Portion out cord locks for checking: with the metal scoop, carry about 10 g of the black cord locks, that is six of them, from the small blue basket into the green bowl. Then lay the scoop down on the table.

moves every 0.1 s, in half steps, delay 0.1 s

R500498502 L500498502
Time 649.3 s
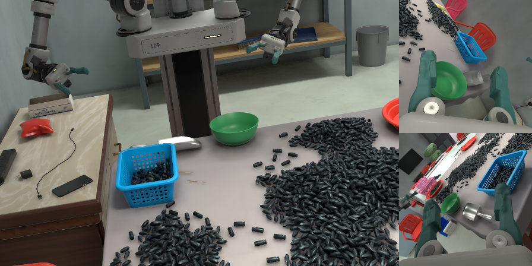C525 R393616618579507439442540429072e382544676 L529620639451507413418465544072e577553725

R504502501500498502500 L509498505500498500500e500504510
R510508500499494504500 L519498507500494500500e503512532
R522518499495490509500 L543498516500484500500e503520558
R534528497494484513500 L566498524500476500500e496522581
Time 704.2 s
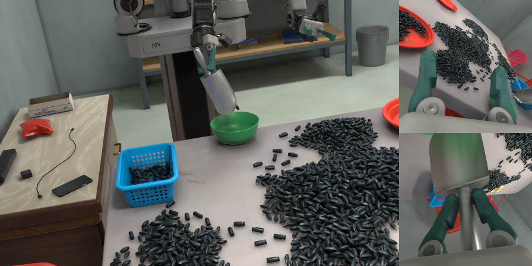C525 R488619614494579439582469452015e480539713 L583620672521508403409464478072e561551765

R496490448506492540500
R500498449506492538500
R505510453508492537500e528576459
R505524455508492537500e523582454
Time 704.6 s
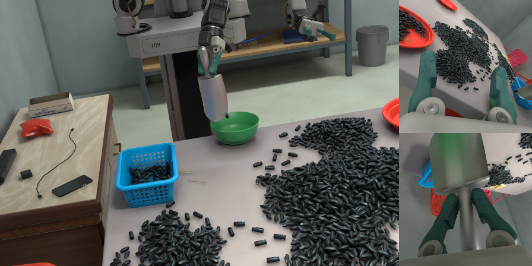C525 R488618603475578442589496455015e487552708 L582620671521508403409464478072e561551765

R507536454506492538500e517592453
R508542456506492538500e509596450
R510550462507492535500e499594452
R512556470507492531500e491586451 Le502504500
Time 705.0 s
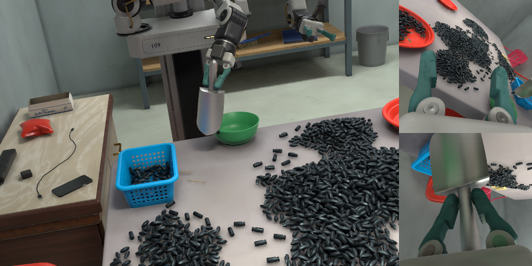C525 R490626594457572445589523460015e491570698 L583620671521508403409464478072e561551765

R513560480506492525500e486580460
R514560488503494520500e482572464
R511550494502496512500
R506536499501498508500
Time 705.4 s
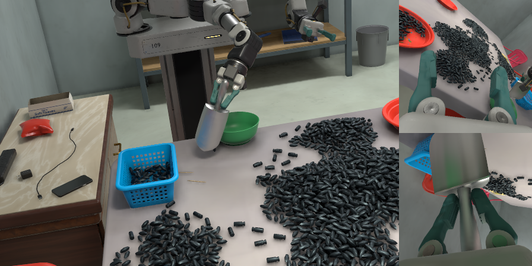C525 R493639590447565446585540465015e488587689 L583620671521508403409464478072e561551765

R502522500
R500514502
R500510500
R498510500
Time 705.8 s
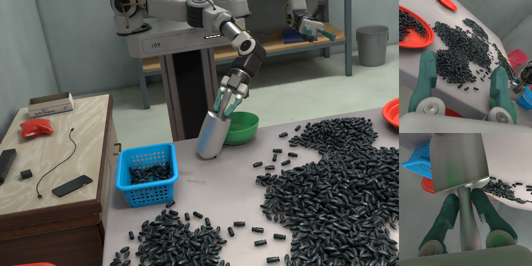C525 R494644590446564446584542466015e486592686 L583620671521508403409464478072e561551765

R498508500
R498504502
hold
hold
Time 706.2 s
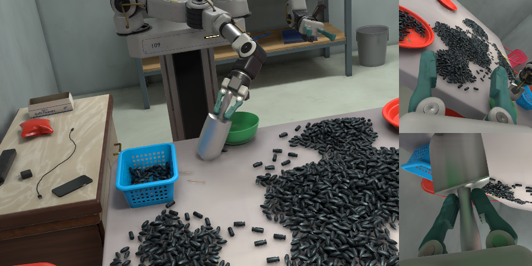C525 R494645590446564445584542466015e486593685 L583620671521508403409464478072e561551765

hold
hold
hold
R493494497502502498500
R489486494503504493500
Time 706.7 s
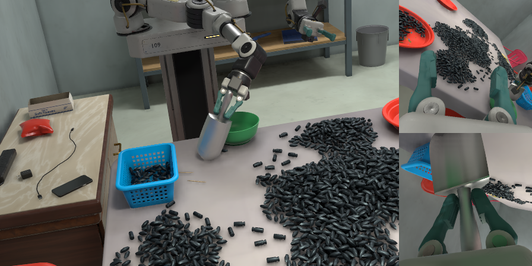C525 R494645590446564445584542466015e486593685 L583620671521508403409464478072e561551765

R482470487504508489500
R475458484506512485500
R467452481509516480500
R459452480511520476500 L496498501
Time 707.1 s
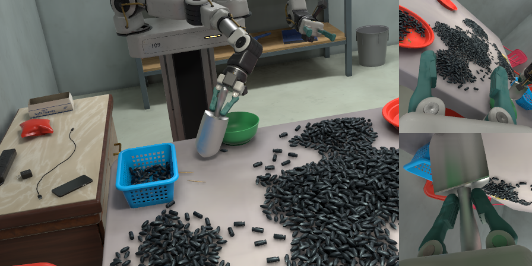C525 R491640587447569451585538463015e485588683 L583620671521508402409464478072e561551765

R453454481512522474500 L493500495502500498500
R449460481512522472500 L486502486508504497500
R447466484514524472500 L476504473516506496500
R445468486514524470500 L466506461523510494496
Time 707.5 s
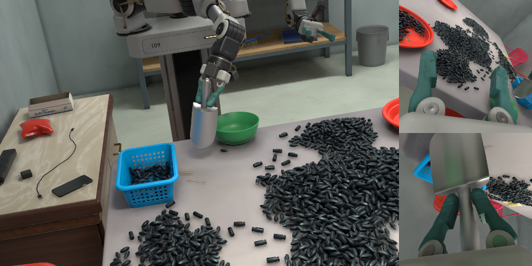C525 R482631583455582464584526453015e482578676 L581621670520509402409466478072e562551764

R446472490514524470500 L454508448529514494500e513466452
R446476494512524472500 L449510443531516493495e517450423
R447484500514524472500 L444512440533516493500e513446409
R450492506514524472500 L444512440535516491500e507450410
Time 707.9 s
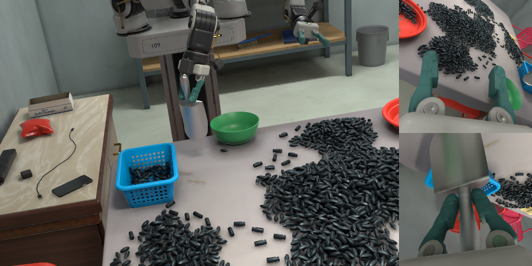C525 R472626580468592479579514440015e475570669 L573623660512527404405474481067e564545754

R453498513514524472500 L443512442535516491500
R455502521514524472500 L439514443535516491495
R457506523514522472500 L434516441535516491500
R457510525514524470500 L430518440535516491500
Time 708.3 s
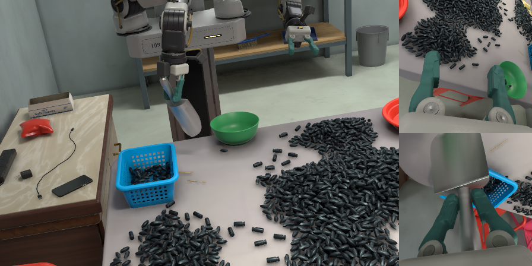C525 R462626582485599492570505429015e470564665 L562626647504548413402484487062e565535735

R458512527514524470500 L427520442535516493500
R458514529514524472500 L425520443537514492495e425460378
R460516530514524472500 L423520443537514490500e405466379
R458520531514524472500 L420518439535516491497e396476390
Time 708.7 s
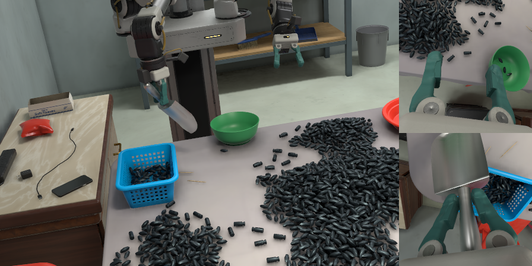C525 R454629587506600502557499418015e464560662 L548631635498568427400492495057e555527711

R458522533514524470500 L420518441535516491500e399490406
R458524533514522472500 L423518443535516491500
R458526533514522472500 L421522445535516491500
R458528533514524472500 L423526447535516491495
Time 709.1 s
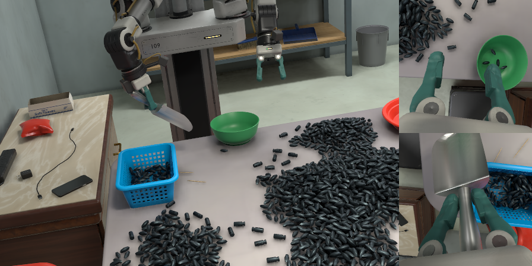C525 R446634593527596509542496409015e458558659 L532636622495584446400498505054e536525691

R461530534514524470500 L424534451535516491500e461544431
R463532536514522472500 L422542455535516491497e486560431
R469530535512520474500 L425546457533516491500e499574429
R474526530511518478500 L425548457533516491500e501588429
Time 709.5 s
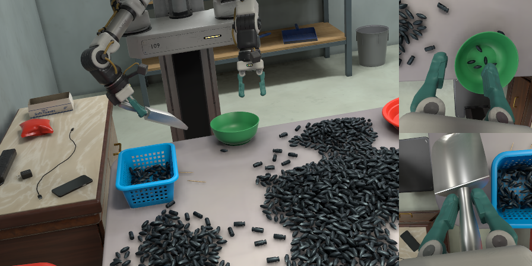C525 R438640600548587511526498403015e450559654 L517643611496595469401501516046e527533677

R483516523508514485500 L427548458533516491500e496602432
R488510516504508489500 L431550460533516491496e482612438
L441552469529514494500
L450556475525514494500
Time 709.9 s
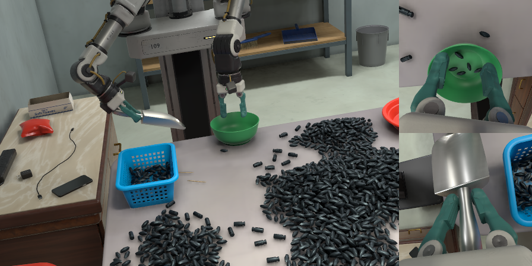C525 R434645604559580511516501401015e445561652 L502653602500600493404502528042e526553663

R501498504502500500500 L463554485519512495500
L475550494516510496500
L486536498510506499500
L492524501506504499500
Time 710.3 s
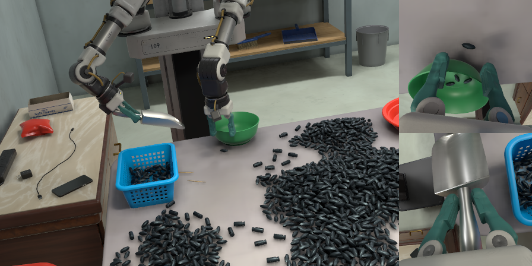C525 R434645605560579511516502401015e444561652 L494664598505599510407501536042e517573657

L496510501
L500502502500500500500
hold
hold
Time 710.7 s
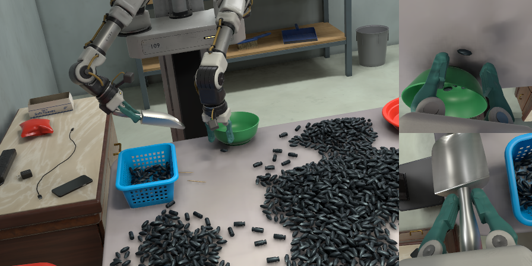C525 R434645605560579511516502401015e444561652 L492668598505599513407500537042e514578656

L500498502
hold
hold
R505496503
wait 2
R500498502
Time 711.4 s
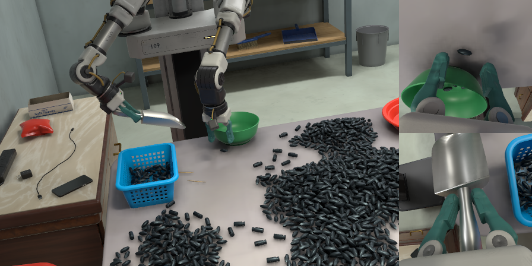C525 R434645605560579511516502401015e444561652 L492668598505599513407500537042e514578656

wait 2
L501506504
L503516506500500500497
L503530508
L505536509500500500496
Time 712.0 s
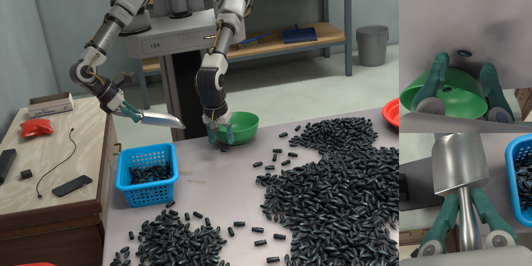C525 R434645605560579511516502401015e444561652 L493670598505599513407500537042e514579656

L503536510
L503528508
L501518506
L503510504
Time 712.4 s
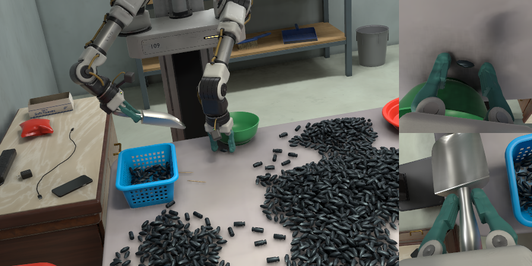C525 R434645605560579511516502401015e444561652 L493677599505599513407500537038e514584656

L501506504498500500490
L501506504500500500490
L502506502500500500492
hold
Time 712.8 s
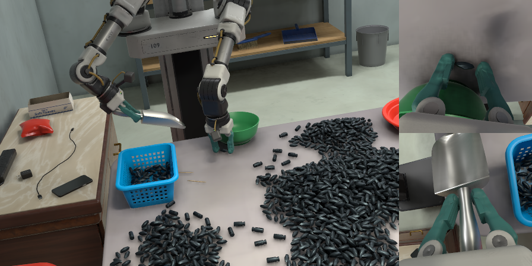C525 R434645605560579511516502401015e444561652 L493677600505599513407500537029e514585656

hold
L503506504500500500490
hold
hold
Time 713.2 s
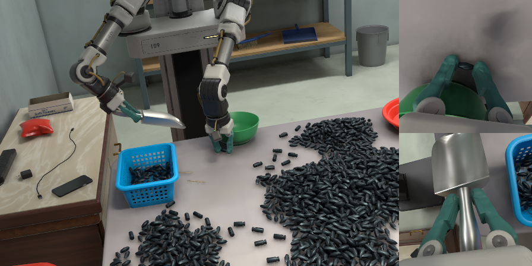C525 R434645605560579511516502401015e444561652 L493677600505599513407500537019e514585656

L501502504
L500498502
L500488502
L500476500500500500503
L500462498
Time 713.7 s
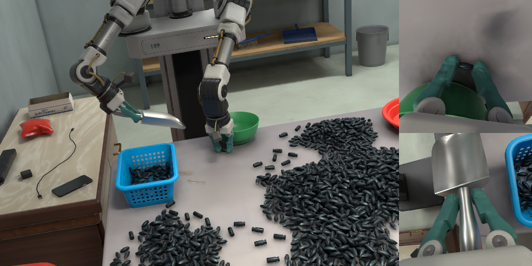C525 R434645605560579511516502401015e444561652 L493677600505599513407500537018e514584656

L497456496
L498462498
L500472500
L500484502
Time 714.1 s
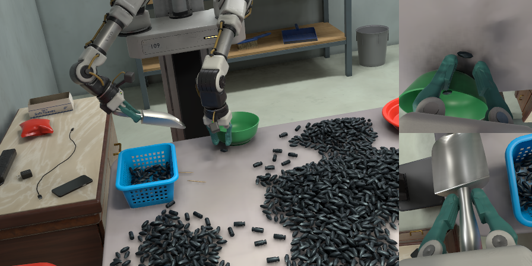C525 R434645605560579511516502401015e444561652 L493670599505599513407500537021e515579656

hold
L500498502
hold
hold
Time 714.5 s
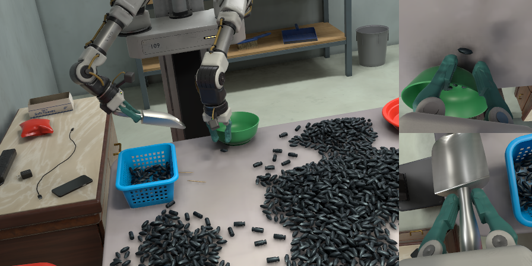C525 R434645605560579511516502401015e444561652 L493668598505599513407500537021e515578656

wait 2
L503498504
hold
L503498504
hold
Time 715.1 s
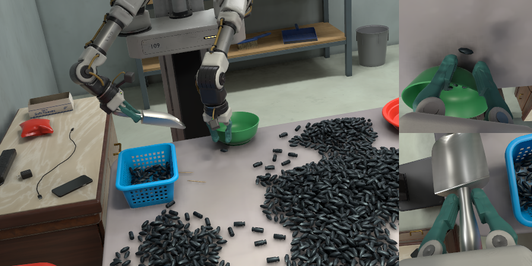C525 R434645605560579511516502401015e444561652 L493668599505599513407500537021e515578656

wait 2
L501504504500500500505
L503512506500500500512
L503524508
L503532508
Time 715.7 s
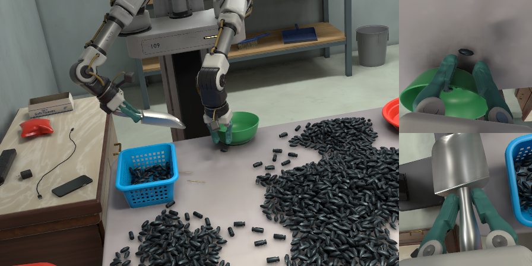C525 R434645605560579511516502401015e444561652 L493670599505599513407500537021e515578656

L503534508
L503530508
L503518506
L501508504
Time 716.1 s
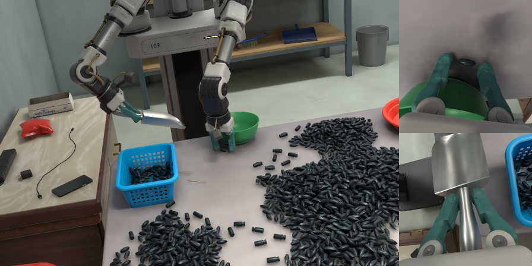C525 R434645605560579511516502401015e444561652 L494677600505599513407500537033e515583656

L500502502
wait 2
L500500502500500500490
L500500502500500500490
L500500502498500500490
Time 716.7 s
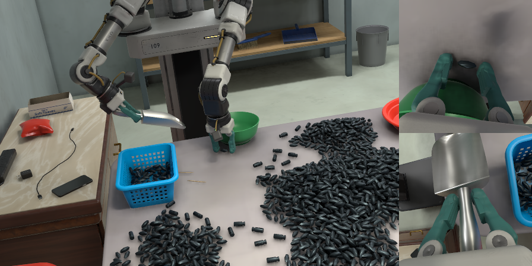C525 R434645605560579511516502401015e444561652 L494677600505599513407500537033e515584656

hold
hold
L502500502500500500490
hold
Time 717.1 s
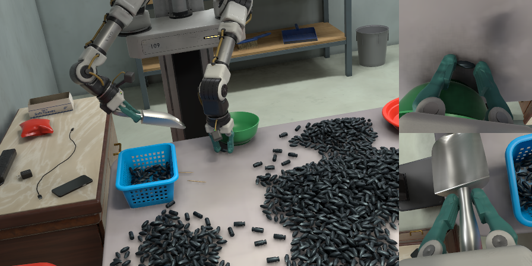C525 R434645605560579511516502401015e444561652 L494677600505599512407500537024e515584656

hold
hold
hold
hold
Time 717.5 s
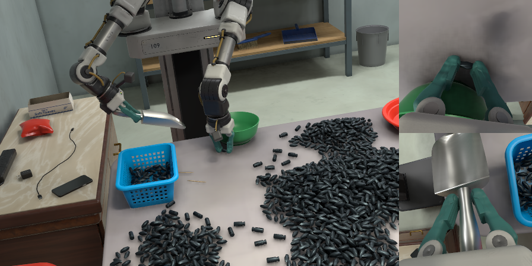C525 R434645605560579511516502401015e444561652 L494677600505599513407500537015e515584656

hold
L500498502500500500494
hold
hold
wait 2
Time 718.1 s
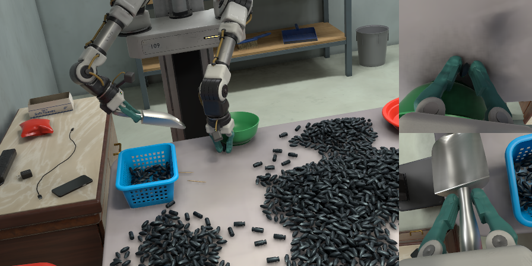C525 R434645605560579511516502401015e444561652 L494677600505599513407500537008e515584656

hold
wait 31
L501496504
L500492502
L500484500
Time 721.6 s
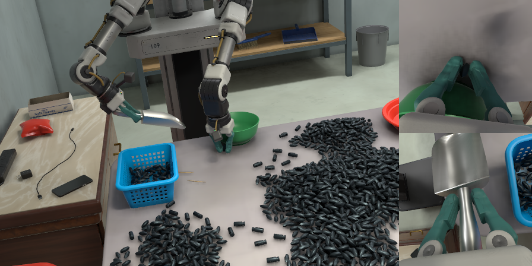C525 R434645605560579511516502401015e444561652 L494677600505599513407500537008e515584656

L500476500
L500468500
L500466498e496478499
L498470498
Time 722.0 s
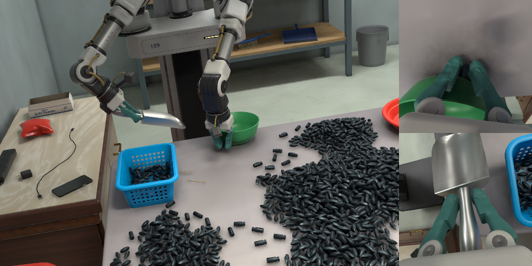C525 R434645605560579511516502401015e444561652 L494673600505599512407500537008e516581656

L498478500
hold
L502494502
hold
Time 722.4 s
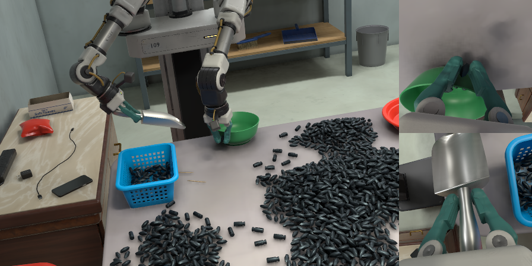C525 R434645605560579511516502401015e444561652 L493669599505599512407500537008e515577656

L500498502
hold
hold
hold
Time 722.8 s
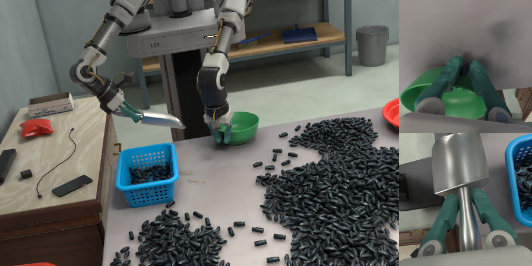C525 R434645605560579511516502401015e444561652 L493669599505599513407500537008e515577656

hold
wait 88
L500486502
L500472500
L500448498
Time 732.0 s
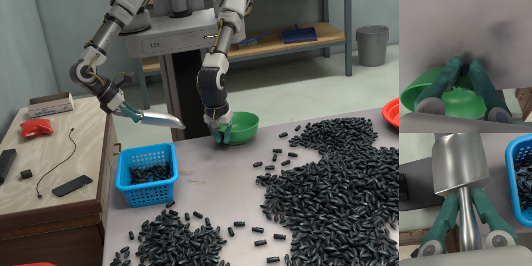C525 R434645605560579511516502401015e444561652 L493668599505599513407500537008e515577656

R503498504 L502428500497498505500
R509498509500504500500 L505414507493494509500e547432515
R522498515500506500500 L513412516488490514500
R544496524498512500500 L516420528485488519500
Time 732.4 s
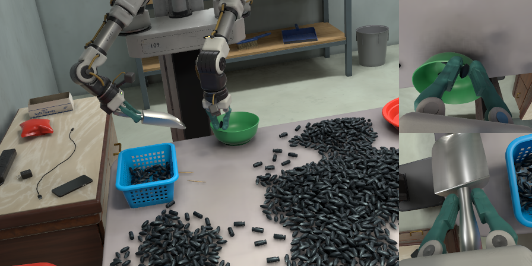C525 R435645605560579511515502401015e445560652 L493656599502599510406498535008e520566658

R562498533498518500500 L518434542481486521500
R575500543500522500500 L521458556481484523500
R582500544502522500500e555468542 L522478563481484523500
R583502542502520498500 L518496562483486521500e558460550
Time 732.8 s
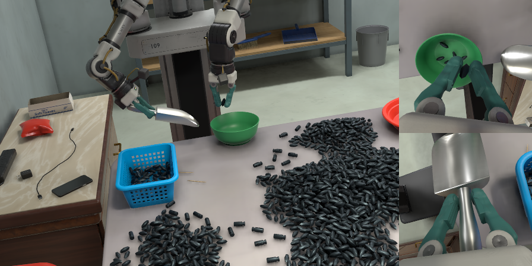C525 R446646611560580503503501400015e453554658 L497643606489599497404490527008e533548667

R583506538500520498500 L514512554487488518500
R580510532500518500500 L508528539492492513500
R579514526500518500500 L504540528495496507500
R574514521500516500500 L503542518496498503500
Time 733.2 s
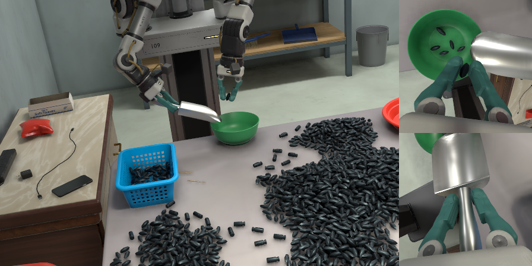C525 R463647619561579495489502401015e462549666 L500645616477596485404480521008e542543675

R564512521500514500500 L502538512
R547508515500510500500 L499532508
R532504511500506498500 L499526504500500500500
R515500506500504498500 L500518502
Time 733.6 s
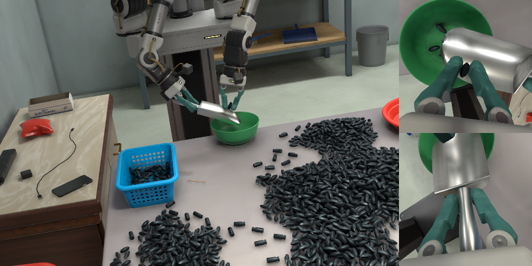C525 R477650623559580489479502402015e468547672 L501653619476596484404479520008e542546672

L498510502500500500519
L498504502
hold
hold
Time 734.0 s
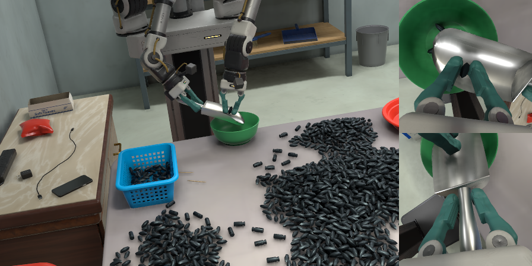C525 R479650623560579488477502403015e468547673 L501656619476596484404479520008e542547671

hold
hold
hold
hold
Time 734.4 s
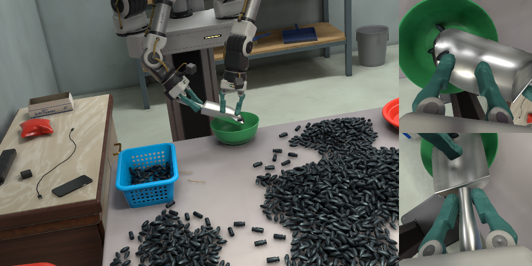C525 R479650623560579488477502403015e468547673 L501656619476596484404479520027e542547671

hold
R498498500
L496498501
hold
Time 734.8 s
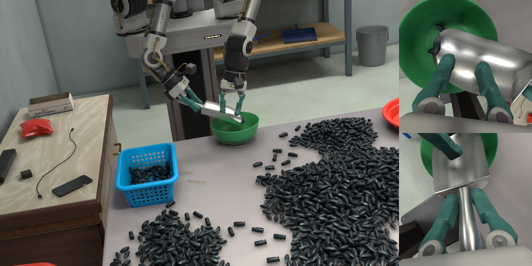C525 R479650623560579488477502403015e468547673 L501656619476596484404479520027e542547671

hold
hold
L502486502
L506470501
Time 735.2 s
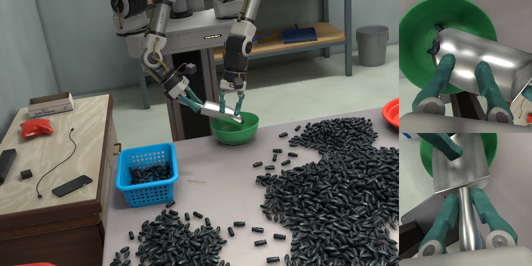C525 R479651623560579488477502403015e468547673 L500656619476596484404479520027e541548671

L516446502498496498500
R498498502 L527428504496494499505
R499498504506502499500 L546418507489488496500
R497496507512502498500 L563422515485482492508
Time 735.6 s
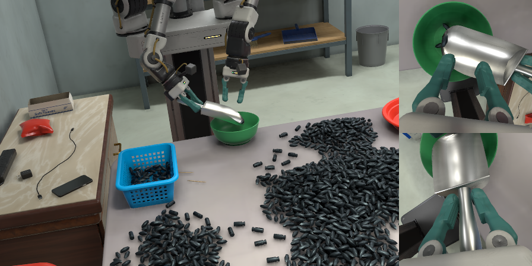C525 R478651623560579488477503403015e468547673 L505644619477595481403481518027e544541676

R497496507516504496500 L576438523480476489500
R497496507519504495500 L588456531478472487503
R499496506521504495500 L595476538476470487500
R499496508522504497500 L598488544476470487503
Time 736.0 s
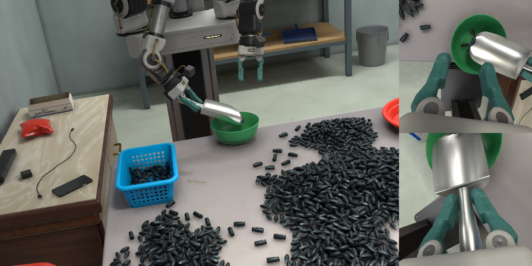C525 R478650624561579496475515404015e467548671 L521633624490593464401490503038e541527691

R497496509522506497500 L598494546476472487500
R497496509521506495500 L594490544476472487500e426476507
R497496509521504495500 L589488541476472487500
R499498508521504495500 L585490538478474487500
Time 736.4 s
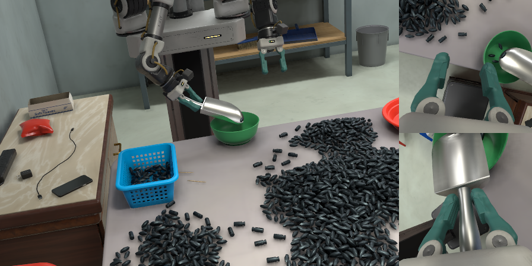C525 R478650626564577506472530409015e466549669 L540632633505585448401496484041e527519696

R500498510523504494500 L567492530484480488500
R500498510523506494500 L544494522491486491503
R497496509521506495500 L520496511
R497496509522506497500 L505498505498498498500
